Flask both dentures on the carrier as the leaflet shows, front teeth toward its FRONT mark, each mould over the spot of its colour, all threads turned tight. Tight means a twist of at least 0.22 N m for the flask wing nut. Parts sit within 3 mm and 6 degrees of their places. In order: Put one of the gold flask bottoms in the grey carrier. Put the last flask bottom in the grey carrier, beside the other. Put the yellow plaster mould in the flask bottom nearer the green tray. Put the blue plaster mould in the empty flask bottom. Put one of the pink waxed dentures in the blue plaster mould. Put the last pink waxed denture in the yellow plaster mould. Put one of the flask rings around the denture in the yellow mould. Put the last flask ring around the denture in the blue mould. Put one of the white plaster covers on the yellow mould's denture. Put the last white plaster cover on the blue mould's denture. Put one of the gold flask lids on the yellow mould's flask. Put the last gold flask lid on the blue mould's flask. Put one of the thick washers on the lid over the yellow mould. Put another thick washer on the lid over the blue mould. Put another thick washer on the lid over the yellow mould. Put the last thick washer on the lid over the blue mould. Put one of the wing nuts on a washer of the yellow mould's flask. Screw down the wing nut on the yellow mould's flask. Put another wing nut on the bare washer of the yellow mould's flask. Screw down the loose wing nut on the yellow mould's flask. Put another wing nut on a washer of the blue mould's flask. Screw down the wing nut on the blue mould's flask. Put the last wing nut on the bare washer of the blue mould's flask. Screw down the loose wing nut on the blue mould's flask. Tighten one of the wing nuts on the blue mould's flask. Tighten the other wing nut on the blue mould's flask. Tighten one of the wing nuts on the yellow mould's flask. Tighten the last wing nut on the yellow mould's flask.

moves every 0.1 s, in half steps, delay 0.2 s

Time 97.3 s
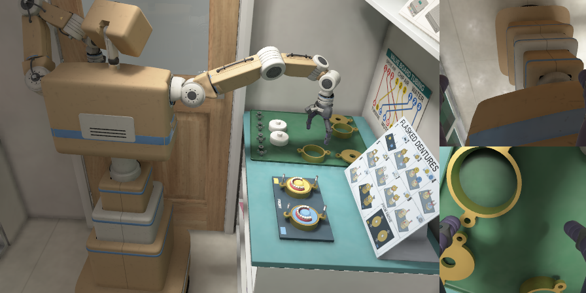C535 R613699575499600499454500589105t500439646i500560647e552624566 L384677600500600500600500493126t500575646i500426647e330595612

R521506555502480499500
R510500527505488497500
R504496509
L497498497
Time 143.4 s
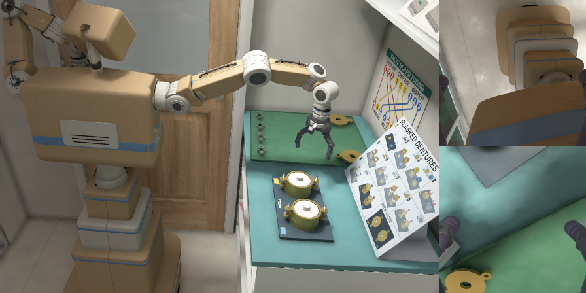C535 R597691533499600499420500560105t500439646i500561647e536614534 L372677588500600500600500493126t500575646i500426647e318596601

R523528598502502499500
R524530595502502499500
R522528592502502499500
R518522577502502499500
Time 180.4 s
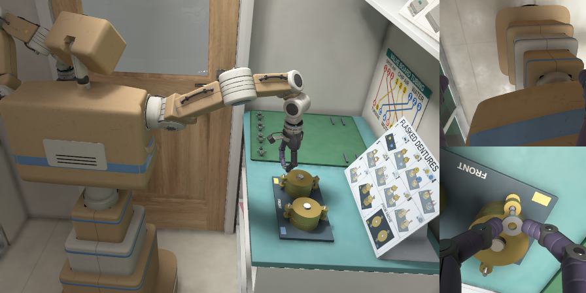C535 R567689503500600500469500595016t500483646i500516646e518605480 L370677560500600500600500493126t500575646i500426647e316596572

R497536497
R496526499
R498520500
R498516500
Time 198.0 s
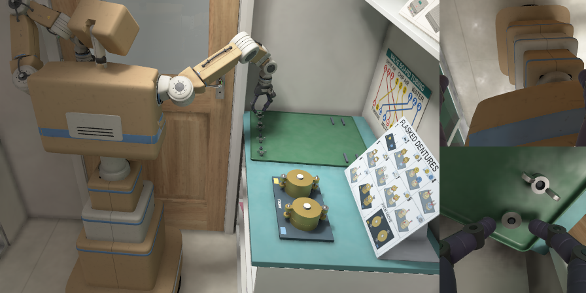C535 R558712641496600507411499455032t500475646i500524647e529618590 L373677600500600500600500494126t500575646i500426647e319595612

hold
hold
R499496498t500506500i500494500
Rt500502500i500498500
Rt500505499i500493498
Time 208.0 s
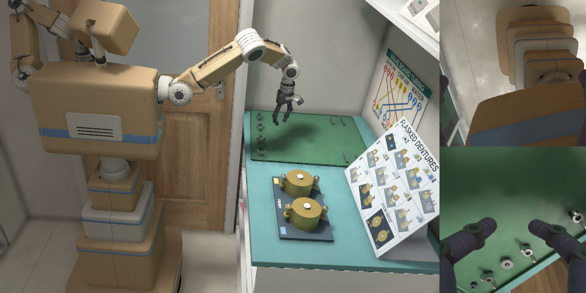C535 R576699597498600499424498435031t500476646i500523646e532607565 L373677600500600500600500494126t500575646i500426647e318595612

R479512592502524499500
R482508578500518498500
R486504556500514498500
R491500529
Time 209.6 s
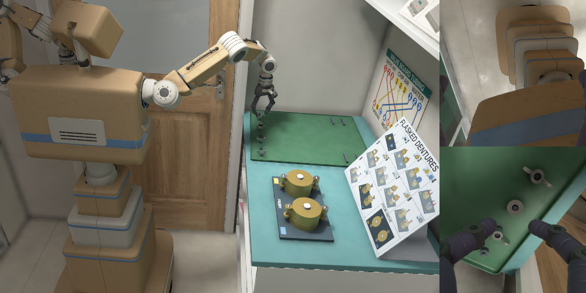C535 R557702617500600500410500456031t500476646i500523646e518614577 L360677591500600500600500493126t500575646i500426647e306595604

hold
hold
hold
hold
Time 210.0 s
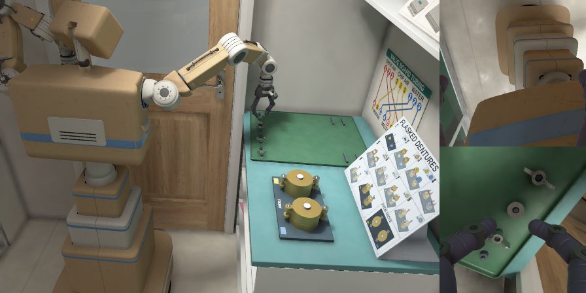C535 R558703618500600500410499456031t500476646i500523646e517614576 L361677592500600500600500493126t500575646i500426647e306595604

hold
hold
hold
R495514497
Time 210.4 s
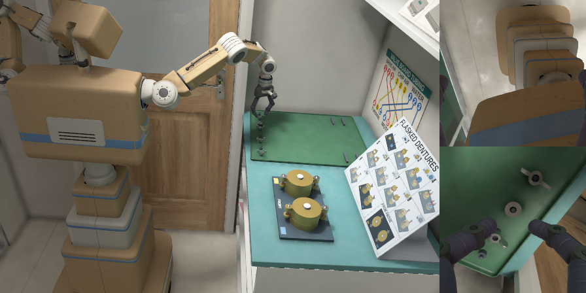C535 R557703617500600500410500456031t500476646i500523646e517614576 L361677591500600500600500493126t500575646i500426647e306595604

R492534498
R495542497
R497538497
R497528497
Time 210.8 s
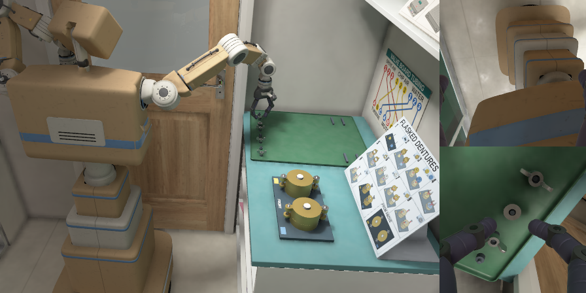C535 R557707617500600500410500456031t500476646i500523646e518616576 L360677591500600500600500493126t500575646i500426647e306595604

R497518497
R496506499
R498500500
hold
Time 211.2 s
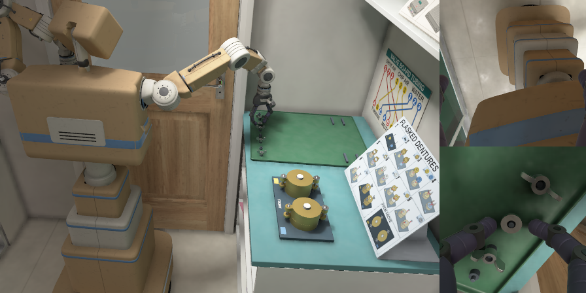C535 R557714617500600500410500456031t500476646i500523646e520619577 L361677591500600500600500493126t500575646i500426647e306595604

Rt500505500i500495500
Rt500501500i500499500
Rt500504499i500494498
R497496497t500504500i500496500
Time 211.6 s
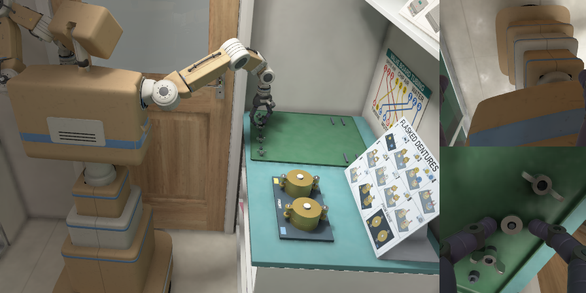C535 R557714617500600500410500456029t500477646i500523646e520620577 L361677591500600500600500493126t500575646i500426647e306595604

hold
Rt500503501i500498501
Rt500504501i500497501
Rt500499500i500496500
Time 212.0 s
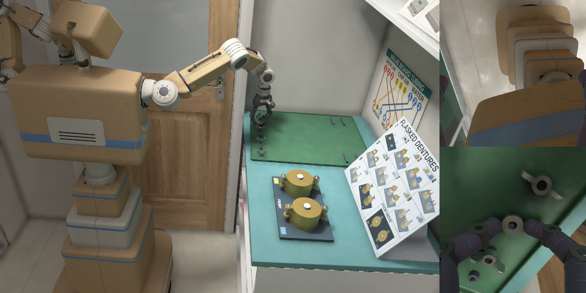C535 R557714617500600500410500456020t500481646i500518646e520620577 L361677591500600500600500493126t500575646i500426647e306595604

Rt500502499i500498499
Rt500505497i500494497
R499494498t500508497i500492496
R499488498
R499478498i500492497
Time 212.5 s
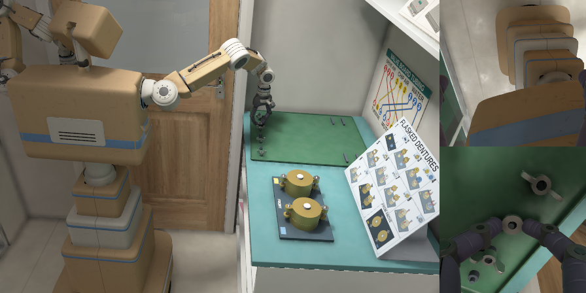C535 R557714617500600500410500456017t500482646i500516646e520619577 L361677591500600500600500493126t500575646i500426647e306595604

R497468497
R497462497
R497458497
R499462498
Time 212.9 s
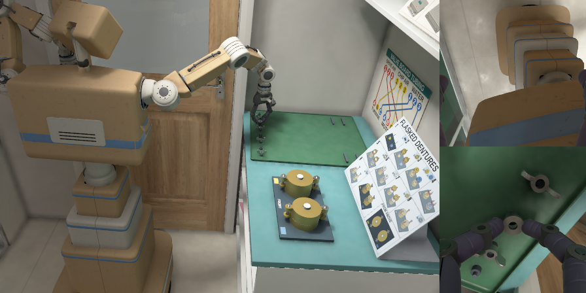C535 R557710617500600500410500456016t500484645i500516646e519616576 L361677591500600500600500493126t500575646i500426647e306595604

R496474499
hold
hold
hold
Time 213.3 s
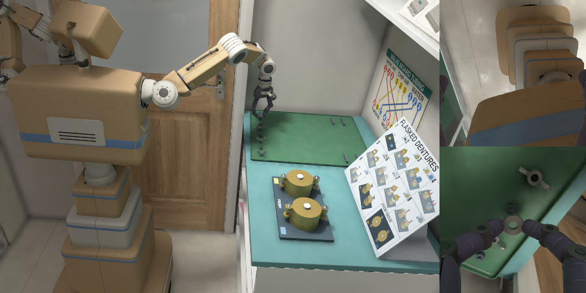C535 R557704617500600500410500456016t500484645i500516646e517614576 L360677591500600500600500493126t500575646i500426647e306595604

R499496498
R498496493
R499492471500508500500
R500488444500518500500
R502484418500526500500
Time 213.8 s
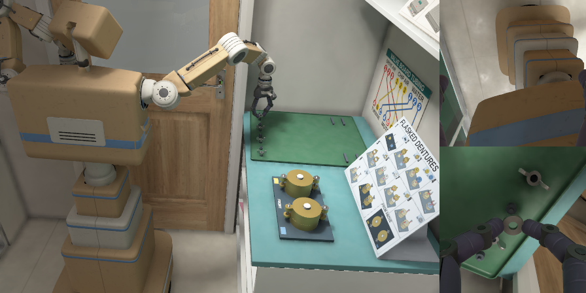C535 R557704616500600500410500457016t500484645i500516646e517614576 L361677591500600500600500493126t500575646i500426647e306595604

R502480400498532500500
R503480389498536500500
R502480385498536500500
R502480385498536500500
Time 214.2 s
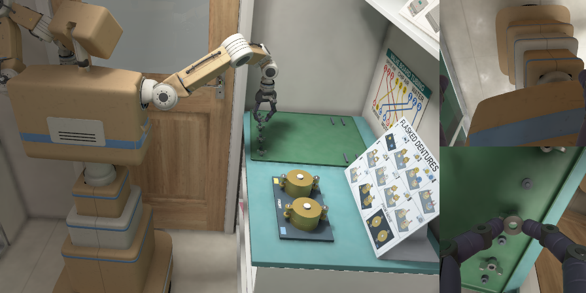C535 R558701599500600500403500475016t500484645i500516646e521610561 L361677591500600500600500493126t500575646i500426647e306595604

R502480387498536500500
R503480387498538501500
R504480386498538501500
R504480386498536500500
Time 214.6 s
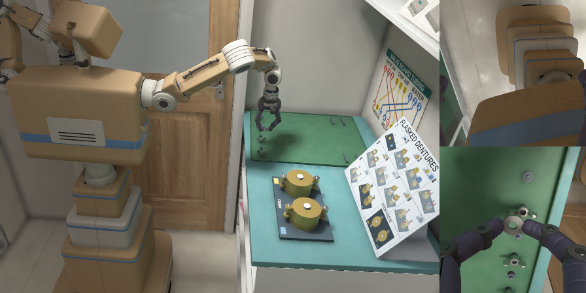C535 R559698576500600500400500501016t500484645i500516646e521608541 L361677591500600500600500493126t500575646i500426647e306595604

R503480387498536500500
R504480386498536500500
R504480386500536500500
R503480387500536500500
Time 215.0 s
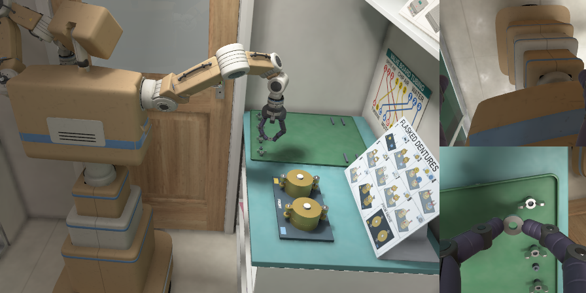C535 R560694552500600500404500528016t500484645i500516646e516606525 L360677591500600500600500493126t500575646i500426647e306595604

R503480389498536501500
R503480389498536501500
R503482387498536500500
R503486387498536500500
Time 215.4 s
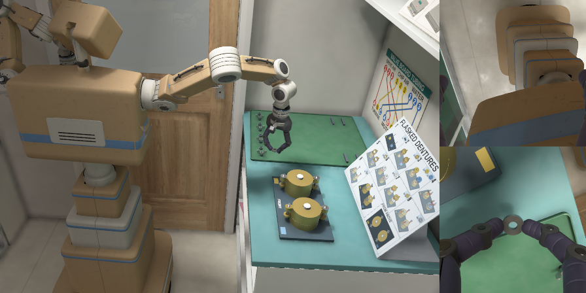C535 R562691529499600500415500552016t500484645i500516646e510604515 L361677591500600500600500493126t500575646i500426647e306595604

R504488386498536500500
R504492386498536500500
R503494389498536500500
R503496389498536500500
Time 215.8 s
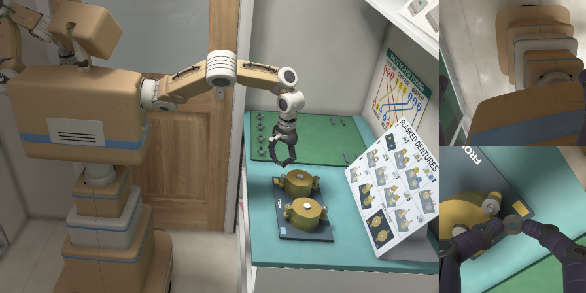C535 R563689505499600500431499573016t500484645i500516646e508605509 L361677591500600500600500493126t500575646i500426647e306595604

R503498389498536500500
R504500392498534500500
R505500396498532500500
R505498415498528500500
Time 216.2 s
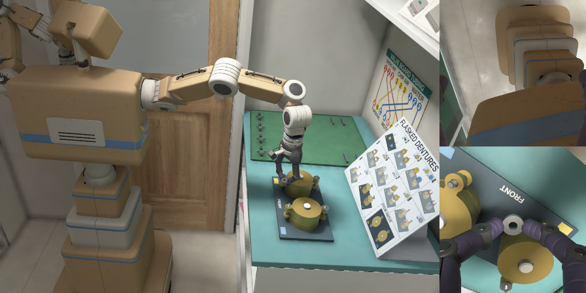C535 R564689479499600501455499589016t500484645i500516646e513614508 L361677591500600500600500493126t500575646i500426647e306595604

R503496437498520500500
R500496467498510500500
hold
hold
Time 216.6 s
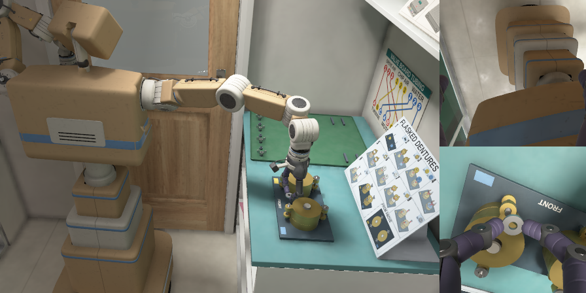C535 R565688466499600501469499595016t500484645i500516646e518624508 L361677591500600500600500493126t500575646i500426647e306595604

hold
hold
hold
hold
hold
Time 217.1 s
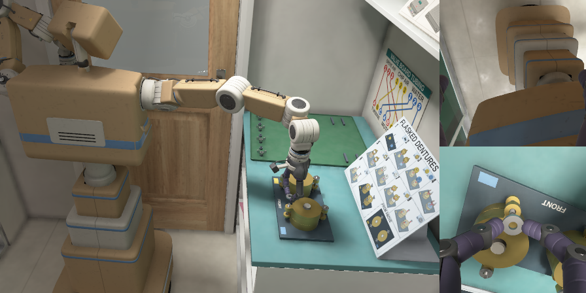C535 R565688466499600500469500595016t500484645i500516646e518625507 L361677591500600500600500493126t500575646i500426647e306595604

hold
R500518500
R502536500500500498500
R502538500
R500526500
R498520500
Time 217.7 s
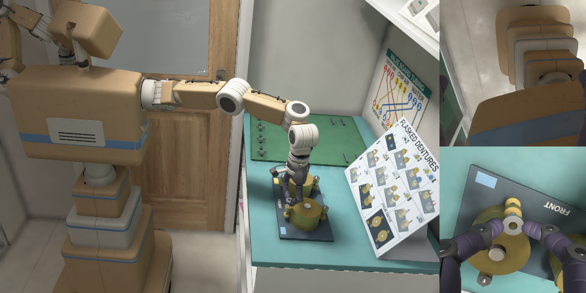C535 R566694466500600500469500595016t500484645i500516646e518626507 L361677591500600500600500493126t500575646i500426647e306595604

R498518501
hold
hold
R496498499
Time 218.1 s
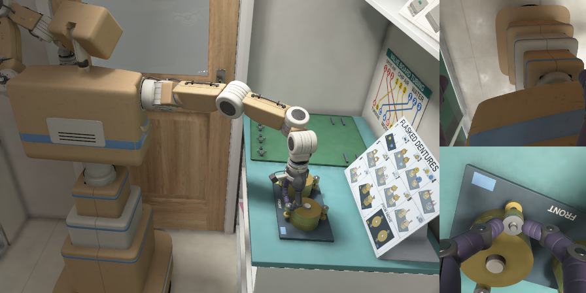C535 R566698466500600500469500595016t500484645i500516646e518628506 L361677591500600500600500493126t500575646i500426647e306595604

hold
Rt500504499i500493498
R498496500t500501500i500498500
Rt500499500i500501500
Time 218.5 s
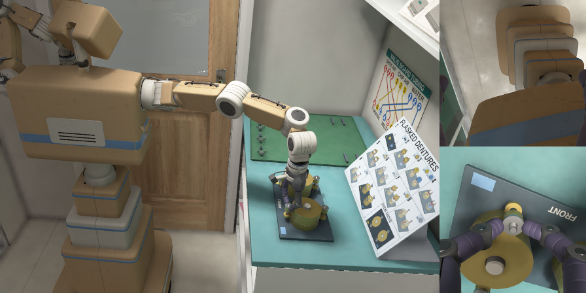C535 R566698466500600500469500595017t500483646i500517646e518628506 L361677591500600500600500493126t500575646i500426647e306595604

Rt500497500i500503500
Rt500495500i500505500
hold
Rt500497500
Rt500498500i500502500
R496492499t500494500i500506500
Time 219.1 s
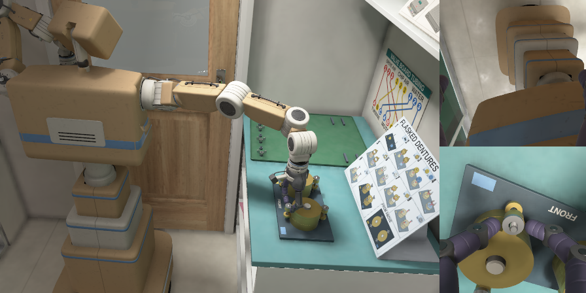C535 R566698466500600500469500595027t500478646i500522646e518628506 L361677591500600500600500493126t500575646i500426647e306595604

R496470501t500488500i500512500
R496448507500498500500
R493448537500486500500
R488460573500474500500
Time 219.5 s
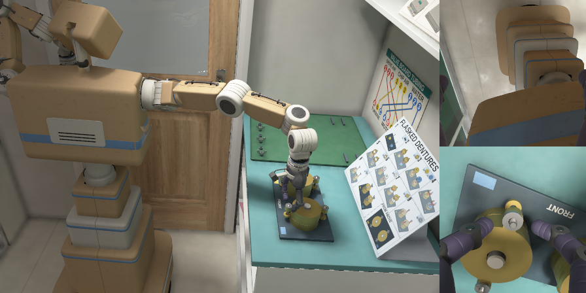C535 R566695466500600500469500595042t500470646i500529646e518627506 L361677591500600500600500493126t500575646i500426647e306595604

R483476599500466500500
R481488609502460500500
R482496607502460500500
R483498607502460500500
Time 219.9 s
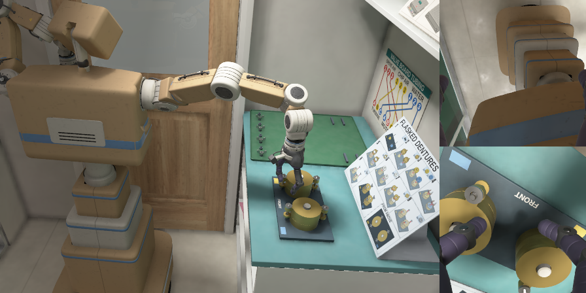C535 R564688481500600499452501588051t500466646i500534646e513614508 L360677591500600500600500493126t500575646i500426647e306595604

R484498605502460500500
R483500609502460500500
R483504607502460500500
R484508605502462500500
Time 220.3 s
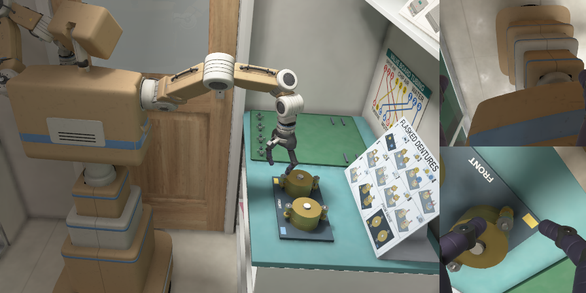C535 R561688504500600499429501570051t500466646i500534646e506606506 L361677591500600500600500493126t500575646i500426647e306595604

R484516603502462500500
R484522603502460500500
R484526603504460501500
R483528601504462501500
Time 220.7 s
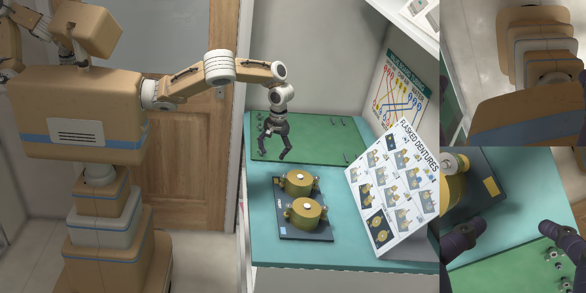C535 R558691526501600499412501548051t500466646i500534646e506604509 L361677591500600500600500493126t500575646i500426647e306595604

R484526597502462500500
R485526593502464500500e538520538
R487520577502470500500e533520533
R490516555502478500500
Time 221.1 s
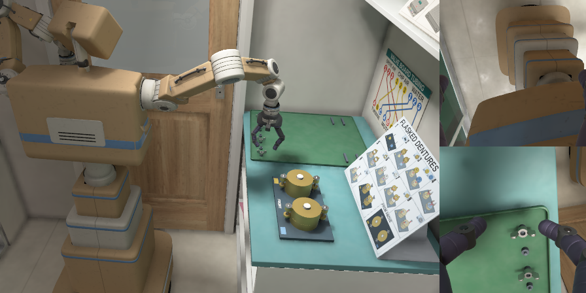C535 R555697547500600499402500521051t500466646i500534646e512606515 L361677591500600500600500493126t500575646i500426647e306595604

R495506530500488498500
R496500509
R496496499502500500500
hold
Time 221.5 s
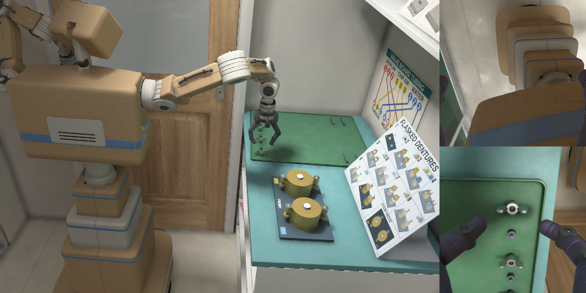C535 R554701557500600499400500508051t500466646i500534646e517609521 L361677591500600500600500493126t500575646i500426647e306595604

hold
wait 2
R499496498
hold
hold
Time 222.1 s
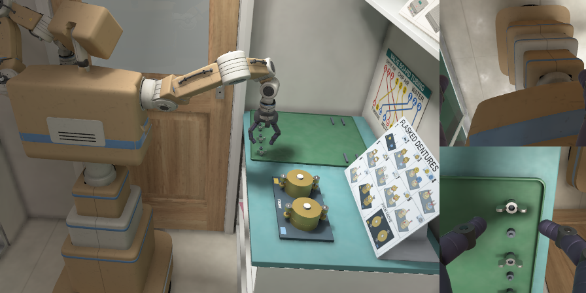C535 R553700557500600500400500508051t500466646i500534646e517609521 L361677591500600500600500493126t500575646i500426647e306595604

R499496498
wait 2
R499516498500498500500
R499534498
R499542498
R499538498500500498500
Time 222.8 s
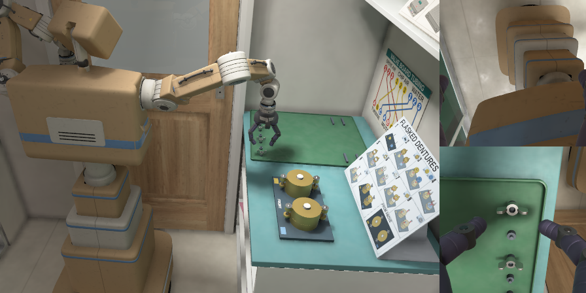C535 R554703557500600500400500507051t500466646i500534646e518610521 L360677591500600500600500493126t500575646i500426647e306595604

R499528498
R496518499
R496508499
hold
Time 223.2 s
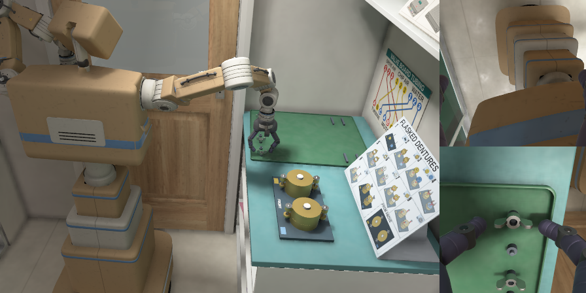C535 R554711557500600500400500507051t500466646i500534646e520614521 L361677591500600500600500493126t500575646i500426647e306595604

hold
Rt500506500i500494500
Rt500512500i500488500
Rt500512500
Rt500502500i500497500
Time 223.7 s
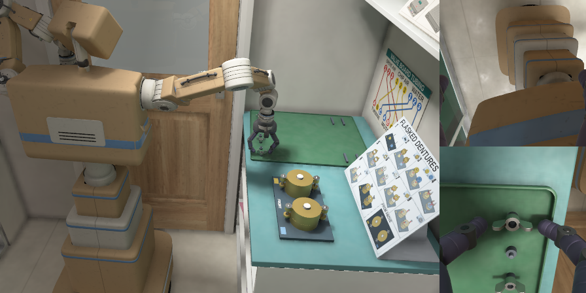C535 R554712557500600500400500507046t500468646i500532646e521615521 L361677591500600500600500493126t500575646i500426647e306595604

Rt500504498i500491497
Rt500509497i500484495
R499496498t500513496i500481494
R499488498
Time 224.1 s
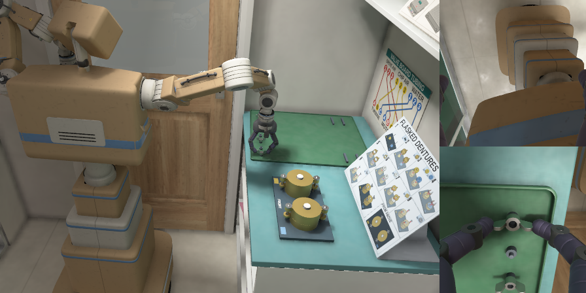C535 R554712557500600500400500507036t500473646i500526646e520615521 L361677591500600500600500493126t500575646i500426647e306595604

R499480498t500514496i500481495
R496472499i500481494
R496468499
R498464500
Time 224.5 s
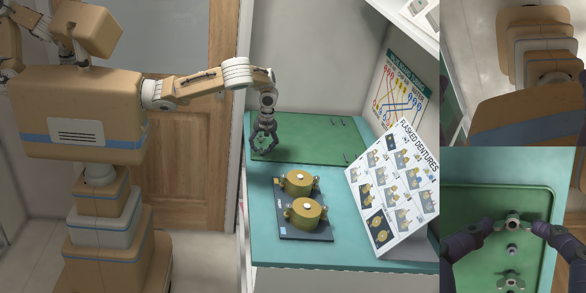C535 R554708557500600500400500507034t500474646i500525646e519613521 L361677591500600500600500493126t500575646i500426647e306595604

R499466498
R499478498
hold
hold
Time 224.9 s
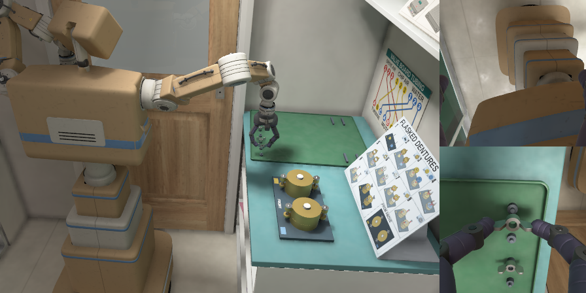C535 R554703557500600500400500507034t500474646i500525646e518611521 L360677591500600500600500493126t500575646i500426647e306595604

hold
R502490484500508500500
R504484468500516500500
R508478452500524500500
R510476443500530500500
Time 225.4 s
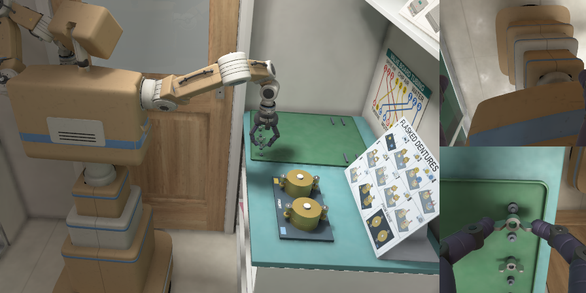C535 R554702556500600500400500509034t500474646i500525646e517610520 L361677591500600500600500493126t500575646i500426647e306595604

R514472437500536500500
R515472434500536500500
R514472435500536500500
R512472435498536500500
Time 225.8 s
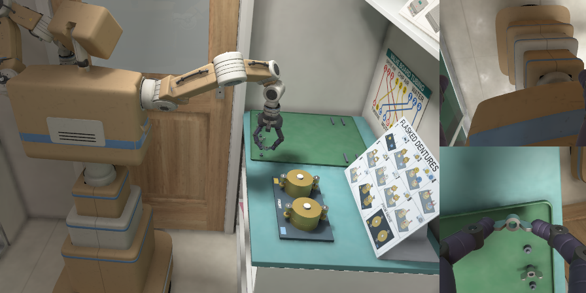C535 R557698545500600500404500529034t500474646i500525646e514608515 L361677591500600500600500493126t500575646i500426647e306595604

R512472435498536500500
R512474435500534500500
R512476435500534500500
R514478435498536500500
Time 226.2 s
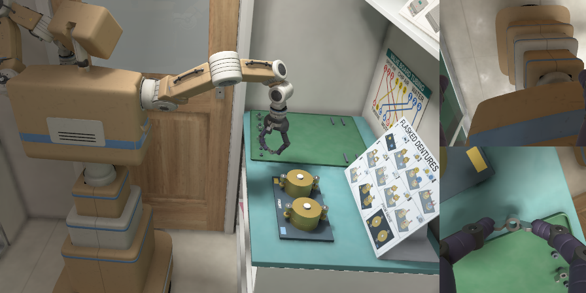C535 R560693532500600500416500553034t500474646i500525646e510606512 L361677591500600500600500493126t500575646i500426647e306595604

R514480435498536500500
R513482433500536500500
R513488433500534500500
R514490435498532500500
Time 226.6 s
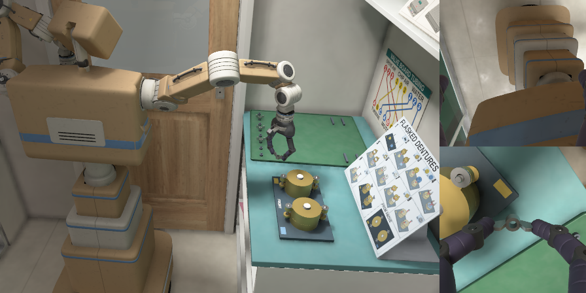C535 R563688518500600500432500573034t500474646i500525646e509606511 L361677591500600500600500493126t500575646i500426647e306595604

R512494445498528500500
R507496456498522500500
R502496476498512500500
hold
